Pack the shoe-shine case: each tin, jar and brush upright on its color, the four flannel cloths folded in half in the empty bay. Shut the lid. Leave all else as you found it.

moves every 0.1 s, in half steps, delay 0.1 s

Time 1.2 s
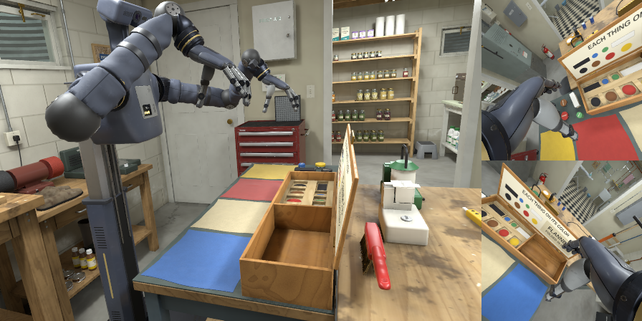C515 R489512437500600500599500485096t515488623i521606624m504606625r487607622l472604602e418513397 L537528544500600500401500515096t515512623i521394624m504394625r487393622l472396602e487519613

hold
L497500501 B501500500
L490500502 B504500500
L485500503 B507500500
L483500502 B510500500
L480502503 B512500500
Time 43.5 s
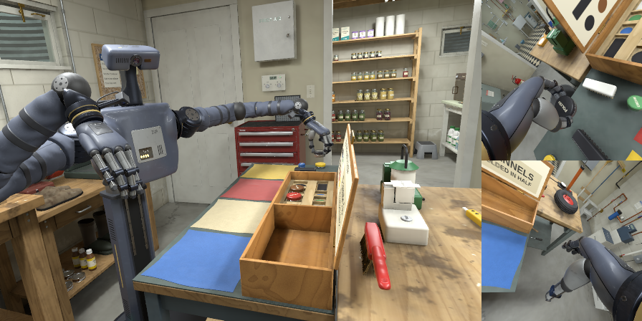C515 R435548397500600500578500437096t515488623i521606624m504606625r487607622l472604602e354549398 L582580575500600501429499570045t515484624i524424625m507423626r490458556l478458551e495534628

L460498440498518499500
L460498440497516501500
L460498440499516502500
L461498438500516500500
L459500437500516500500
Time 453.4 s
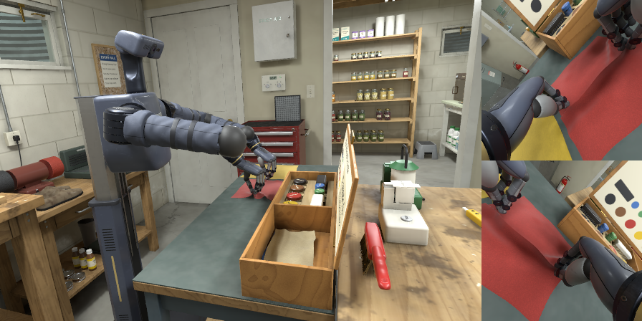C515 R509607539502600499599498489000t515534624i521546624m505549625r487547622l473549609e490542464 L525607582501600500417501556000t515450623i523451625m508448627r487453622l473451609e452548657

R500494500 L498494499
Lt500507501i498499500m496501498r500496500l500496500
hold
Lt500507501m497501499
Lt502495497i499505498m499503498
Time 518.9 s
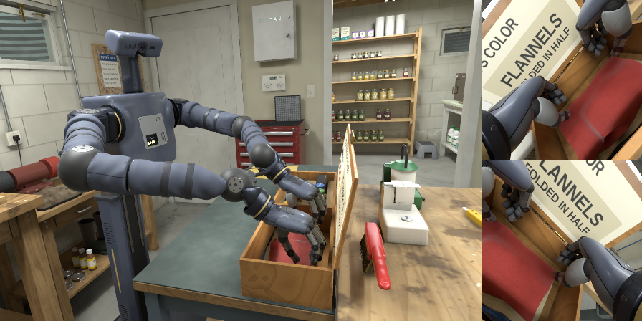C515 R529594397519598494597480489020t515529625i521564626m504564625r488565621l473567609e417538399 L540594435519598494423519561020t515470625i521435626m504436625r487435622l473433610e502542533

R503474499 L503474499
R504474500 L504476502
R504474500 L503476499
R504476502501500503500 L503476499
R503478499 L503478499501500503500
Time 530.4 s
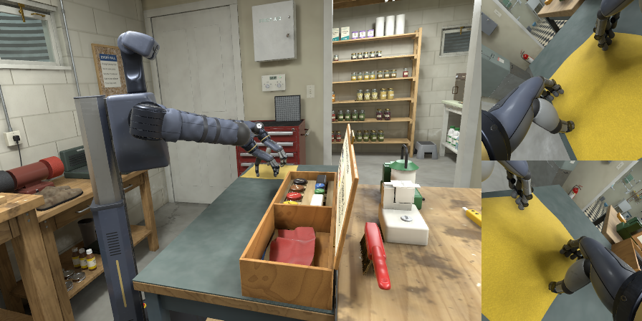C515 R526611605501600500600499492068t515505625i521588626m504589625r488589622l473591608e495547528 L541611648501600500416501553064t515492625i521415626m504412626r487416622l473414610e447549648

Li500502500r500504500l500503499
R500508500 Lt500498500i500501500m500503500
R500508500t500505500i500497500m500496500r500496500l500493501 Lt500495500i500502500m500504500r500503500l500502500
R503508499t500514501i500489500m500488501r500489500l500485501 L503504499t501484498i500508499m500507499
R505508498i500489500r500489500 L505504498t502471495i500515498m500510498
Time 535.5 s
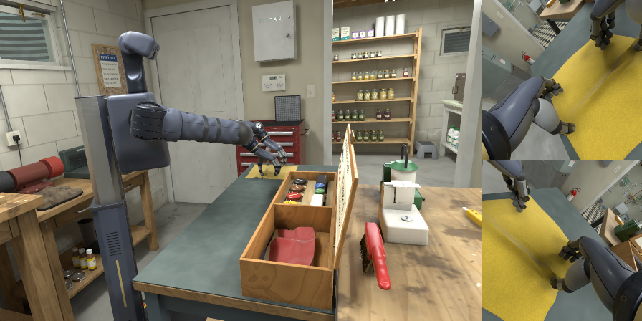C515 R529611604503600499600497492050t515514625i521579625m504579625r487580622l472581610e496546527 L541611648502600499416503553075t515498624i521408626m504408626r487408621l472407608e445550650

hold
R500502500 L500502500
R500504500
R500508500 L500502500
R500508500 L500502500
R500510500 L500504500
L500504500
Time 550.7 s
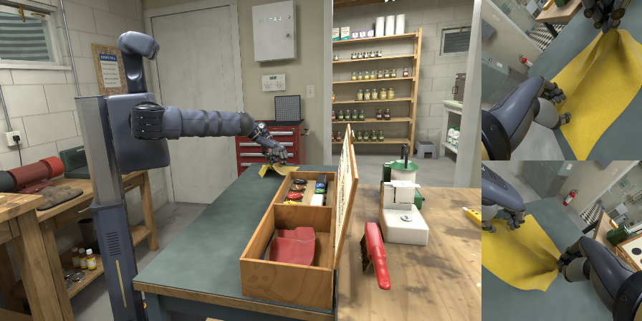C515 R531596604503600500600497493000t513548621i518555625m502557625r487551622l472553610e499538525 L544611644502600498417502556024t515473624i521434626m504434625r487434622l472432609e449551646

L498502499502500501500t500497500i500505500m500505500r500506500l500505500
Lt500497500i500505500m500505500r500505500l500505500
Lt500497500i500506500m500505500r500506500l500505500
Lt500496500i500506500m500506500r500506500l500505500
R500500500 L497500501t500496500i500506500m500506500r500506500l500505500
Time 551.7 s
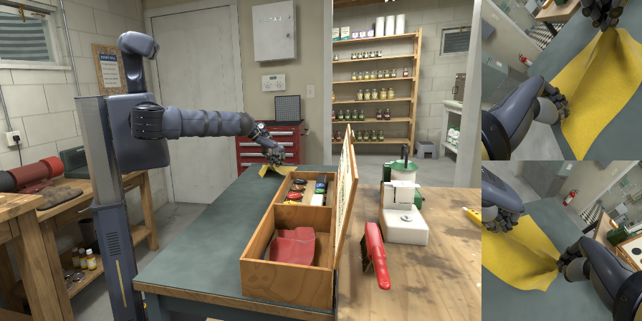C515 R531596604503600500600497493000t513548621i518555625m502557625r487551622l472553610e499538525 L543611644501600499417501556003t515466625i521448626m504449625r487451622l472448610e448551646

Lt500493500m500504501l500503500
Lt500490497m500502499
Lt502475491i498514495m501507497
Lt504463482i497521490m501511494
Lt504461480i498523489m501512494
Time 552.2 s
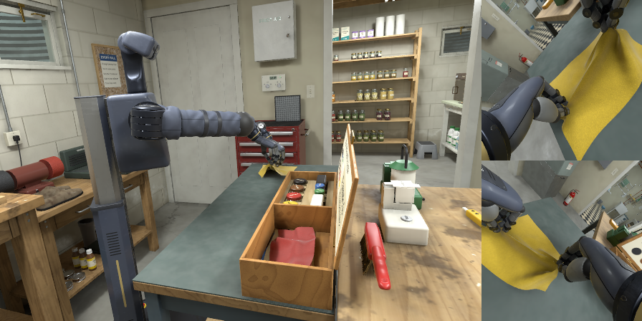C515 R531596604503600500600497493000t513548621i518555625m502557625r487551622l472553610e499538525 L543611644501600499417502556000t516464625i521448626m504451626r487453622l472451610e448551646

hold
hold
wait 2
L500500500
L499496502
L499490502
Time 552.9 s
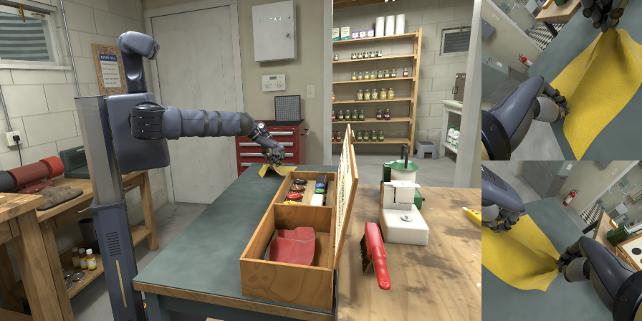C515 R531596604503600500600497493000t513548621i518555625m502557625r487551622l472553610e499538525 L543611644501600499417501556000t517464625i521448626m508451626r487453622l472451610e448551646

L501484503
L502482501
L500480500
L502480501
L502480501e499484506
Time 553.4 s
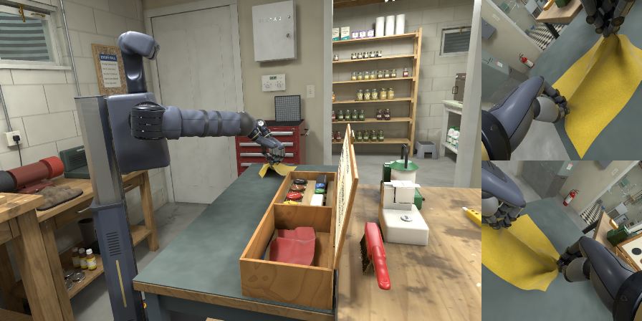C515 R531596604503600500600497493000t513548621i518555625m502557625r487551622l472553610e499538525 L543607644501600499417501556000t517464625i521448626m508451626r487453622l472451610e448549647

L502480501
L502480501
L501480498
L500480500
L500480500
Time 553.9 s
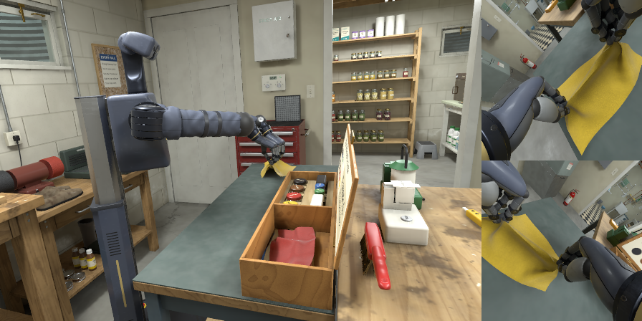C515 R531596604503600500600497493000t513548621i518555625m502557625r487551622l472553610e499538525 L544601645501600499417501556000t517464625i521448626m508451626r487453622l472451610e448545649

L502480501
L502482501
L502486501
L500490500
L500492500
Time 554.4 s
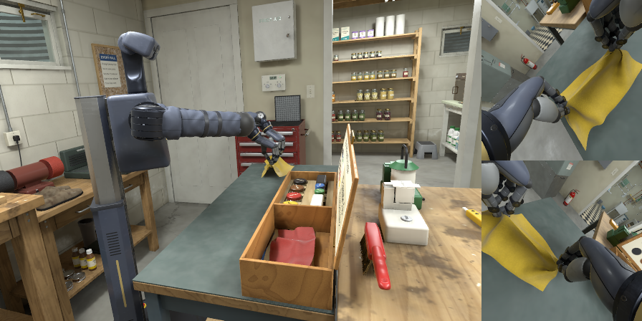C515 R531596604503600500600497493000t513548621i518555625m502557625r487551622l472553610e499538525 L544596645501600499417501556000t517464625i521448626m508451626r487453622l472451610e448543649

hold
hold
hold
hold
hold
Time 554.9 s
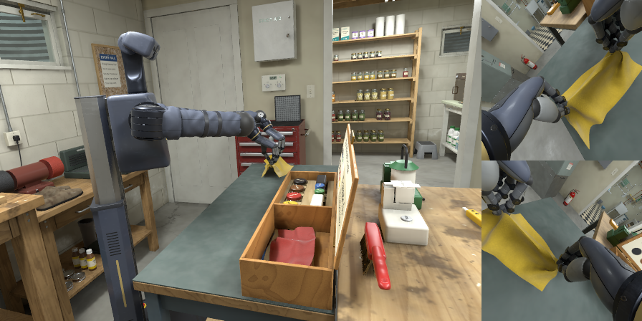C515 R531596604503600500600497493000t513548621i518555625m502557625r487551622l472553610e499538525 L544596645501600499417501556000t517464625i521448626m508451626r487453622l472451610e448543649

hold
hold
R500494500 L500494500
R500486500 L500486500
R498476499 L500474500
R499468497 L498466499
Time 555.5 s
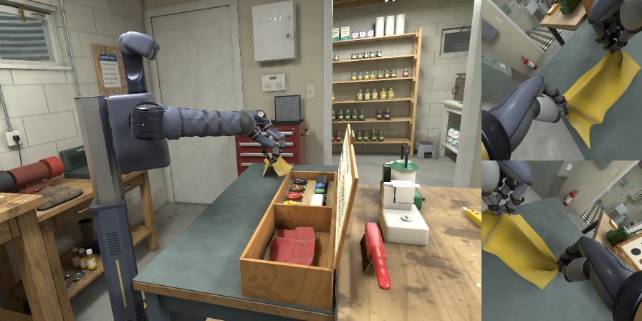C515 R531594604503600500600497492000t513548621i518555625m502557625r487551622l472553610e499536525 L544594645501600499417501556000t517464625i521448626m508451626r487453622l472451610e448542650

R501458498 L498458499
R499452497 L499454497
R500454491 L498452490
R502454483 L497452485
R503458474500496500500 L494458477500496500500e485474515
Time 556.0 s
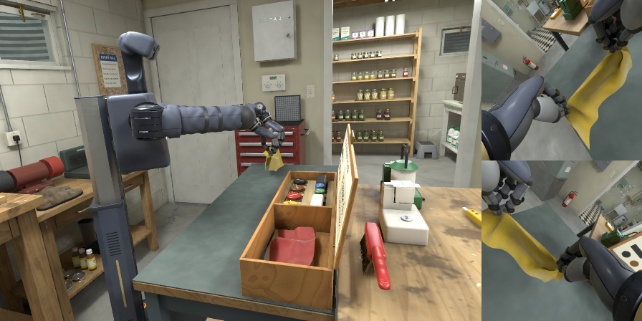C515 R531582602503600500600497493000t513548621i518555625m502557625r487551622l472553610e501530522 L544582644501600499417502556000t517464625i521448626m508451626r487453622l472451610e447537652

R503462470500492500500e518486462 L493460471501492498500e481478519
R503466465500490500500 L492464468499490497500e482486517
R504468463501490498500 L493468467499490497500
R505470462501490498500 L492472464500492500500
R503472461498492499500 L492474464500492500500
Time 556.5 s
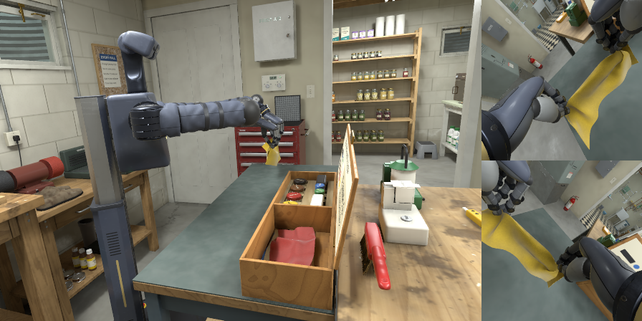C515 R532572593504600500600496500000t513548621i518555625m502557625r487551622l472553610e506525510 L542572636503600500413503550000t517464625i521448626m508451626r487453622l472451610e443532656

R504470459498492499500 L492472464501492498500
R505470462500492500500 L492472464499492497500
R504474459500492500500 L491472461498492499500
R504476459501490498500 L491474461500492500500
R505476457501490498500 L490476459501490498500
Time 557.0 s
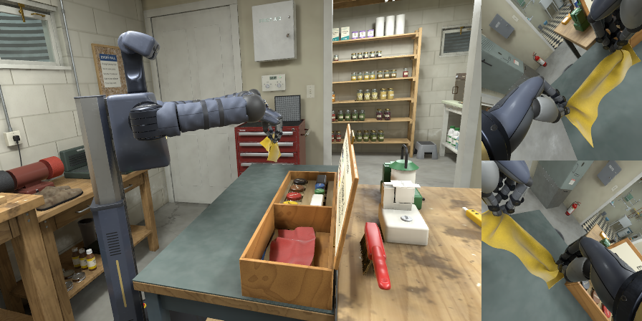C515 R533564582505600500600495508000t513548621i518556625m502557625r487551622l472553610e509521497 L540564625504600500410504543000t517464625i521448626m508451626r487453622l472451610e441529657

R506478455500490500500 L490478456501490498500
R504480454498490499500 L490478456501490498500e501478498
R504482454498490499500 L490480456498490499500
R506482455500490500500 L490482456498490499500
R507484454501490498500 L491486454501490498500
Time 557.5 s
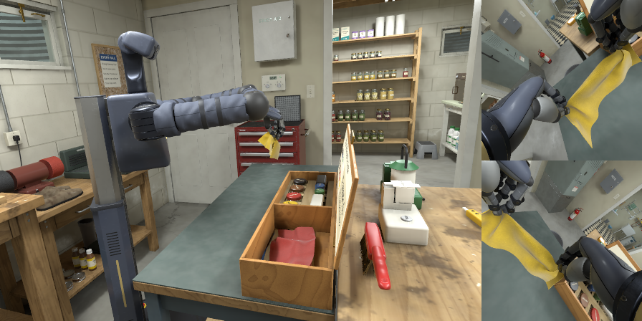C515 R534559570507600501598493518000t513548621i518556625m502557625r487551622l472553610e510519483 L537559613506600500406506534000t517464625i521448626m508451626r487453622l472451610e442524657

R505486453501490498500 L491486454501490498500
R505486453500490500500 L489486453501490498500
R505488453500490500500 L489486453501490498500
R505490453499490497500 L489488453501490498500
R506492451499488497500 L489492453498490499500
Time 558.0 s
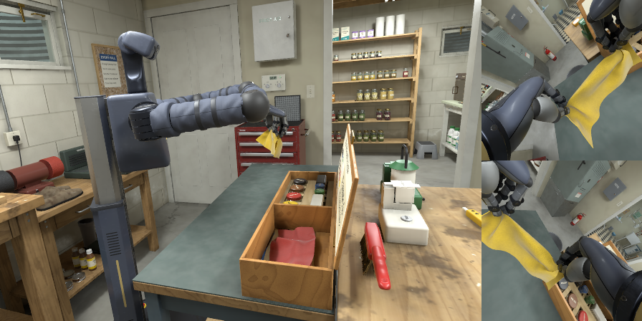C515 R536555557508600502596492527000t513548621i518556625m502557625r487551622l472553610e508519467 L535555601508600502403507524000t517464625i521448626m508451626r487453622l472451610e445521654

R506492451501488498500 L489494453498490499500e515484485
R507496454500490500500 L491496452501490498500
R506498455500490500500 L490496451501490498500
R505498457501490498500 L489498453501490498500
R504498459501490498500 L489498453501490498500
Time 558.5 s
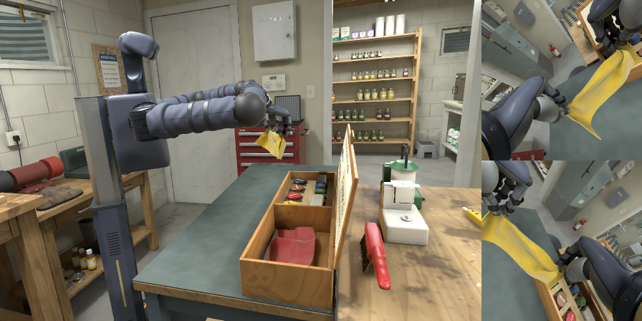C515 R538554544509600503593490536000t513548621i518556625m502557625r487551622l472553610e503520452 L532554587509600502401509514000t517463625i521448626m508451626r487453622l472451610e450518649

R505500457498490499500 L490498451501490498500
R505500453498490499500 L490500451501490498500
R506498451501490498500 L490500451501490498500
R506498451501488498500 L490498451501490498500
R506500451501488498500 L490498451499490497500
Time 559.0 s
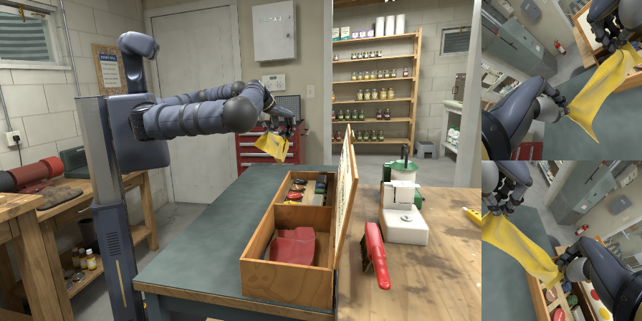C515 R539553532511599504588489545000t513548621i518556625m502557625r487551622l472553610e496522439 L529554574511599504401511505000t517463625i521448626m508451626r487453622l472451610e457516641

R503500452501488498500 L490500451498490499500e523488465
R504500454501490498500 L490500451500490500500
R505500457501490498500 L490500451501488498500
R505500457500490500500 L489500453501490498500
R504500459500490500500 L491500454501490498500
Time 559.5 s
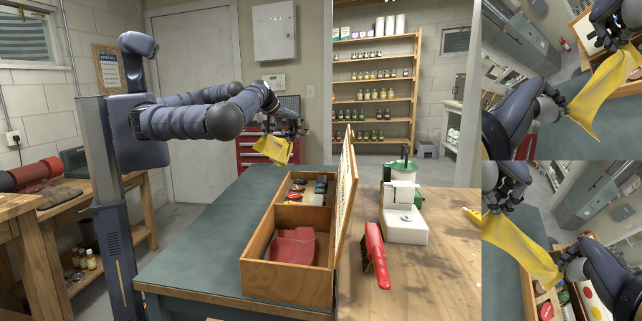C515 R541554519512599506583487554000t513548621i518556625m502557625r487551622l472553610e487524427 L526554561512599505401512495000t516463625i521448626m508451626r487453622l472451610e463514630

R505500466499492497500 L492500460501490498500
R503500472499494497500 L494500465501492498500
R502500479500496500500 L495498475
R500500487500496500500 L497500485500498500500
R499500493 L497500494
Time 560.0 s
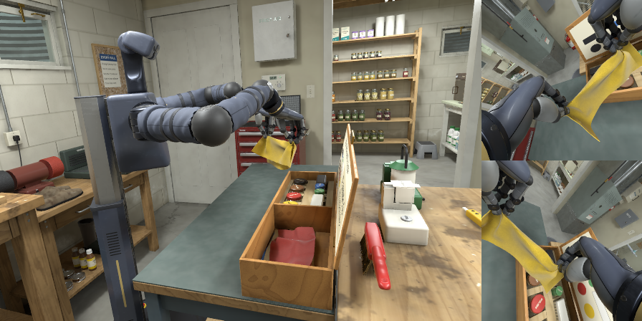C515 R542554511513599506579486559000t512548621i518556625m502557625r487551622l472553610e481524422 L525553551513599507402513488000t516463625i521448626m508451626r487453622l472451610e467513622

L498500499
hold
hold
hold
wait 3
B500500496
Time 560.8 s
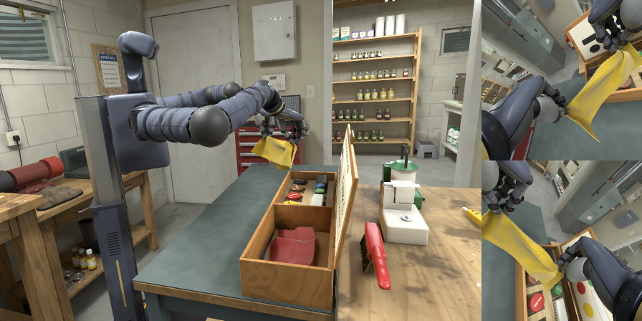C515 R542554510513599506579486560000t512548621i518556625m502557625r487551622l472553610e481525422 L525553551513599506402513488000t516463625i521448626m508451626r487453622l472451610e467513621

B500500486
B500500474
L500500496 B500500463
B500500453
R500498496 B500500444
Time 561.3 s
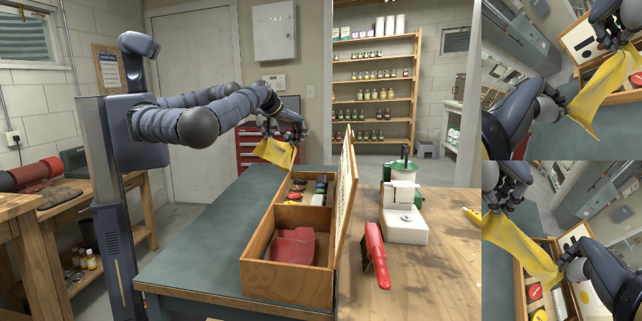C515 R539554497513599505584486552000t513548621i518556625m502557625r487551622l472553610e468524413 L526554539513599505401513497000t516463625i521448626m508451626r487453622l472451610e476513613

R499498497 L499498497 B500500437
B500500431
R498500499 B500500426
L498500499 B500500424
R498500499 B500500423
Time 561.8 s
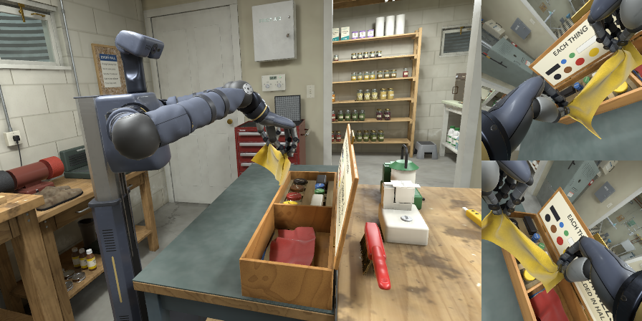C515 R525554460514599501595486529000t513548621i518556625m502557625r487551622l472553610e434525397 L523553504514599502403513522000t517463625i521448626m508451626r487453622l472451610e495513587

Rt506524486 B500500424
R497498501500502500500 B500500426
B500500431
B500500437
R501500503 B500500445
